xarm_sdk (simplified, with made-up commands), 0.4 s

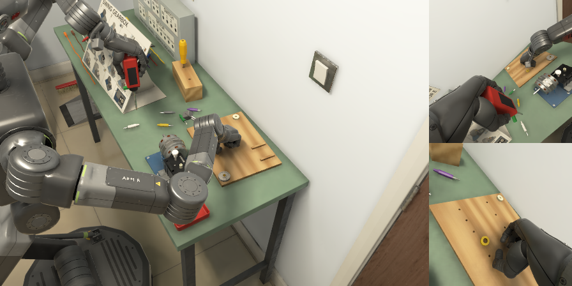R 590 -79 10, 0 0 -100, 94 35 0, 7, tips 17 31 107, 18 63 108, 6 43 74, -10 40 66, -21 39 59. L 365 117 284, 0 0 -100, -99 17 0, 36, tips 15 -20 124, 22 -70 125, 4 -71 125, -12 -68 121, -27 -67 109. Base. Camera 84 -839 992, 36 59 -72, 86 -50 3
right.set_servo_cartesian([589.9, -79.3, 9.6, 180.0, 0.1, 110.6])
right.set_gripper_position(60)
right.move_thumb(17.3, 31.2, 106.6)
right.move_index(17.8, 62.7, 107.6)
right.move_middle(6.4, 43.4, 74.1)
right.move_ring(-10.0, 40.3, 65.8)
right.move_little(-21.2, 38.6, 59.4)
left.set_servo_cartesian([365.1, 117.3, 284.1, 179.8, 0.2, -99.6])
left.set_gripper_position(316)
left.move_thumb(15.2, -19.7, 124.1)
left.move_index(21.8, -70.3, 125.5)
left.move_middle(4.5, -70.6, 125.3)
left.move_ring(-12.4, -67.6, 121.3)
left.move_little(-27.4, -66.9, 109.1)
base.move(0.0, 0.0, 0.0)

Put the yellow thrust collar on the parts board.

right.set_servo_cartesian([589.8, -79.7, 9.9, 180.0, 0.1, 110.6])
right.set_gripper_position(179)
right.move_thumb(16.8, 22.2, 106.8)
right.move_index(16.8, 71.7, 107.1)
right.move_middle(6.3, 43.8, 74.7)
right.move_ring(-10.0, 40.3, 65.9)
right.move_little(-20.9, 38.7, 59.5)
left.set_servo_cartesian([365.2, 117.3, 285.1, 179.9, 0.2, -99.6])
left.set_gripper_position(183)
left.move_thumb(17.4, -58.8, 110.1)
left.move_index(20.6, -49.2, 119.2)
left.move_middle(4.7, -57.7, 120.4)
left.move_ring(-12.1, -62.7, 120.2)
left.move_little(-27.3, -66.8, 109.1)
base.move(-0.1, 0.2, 0.0)
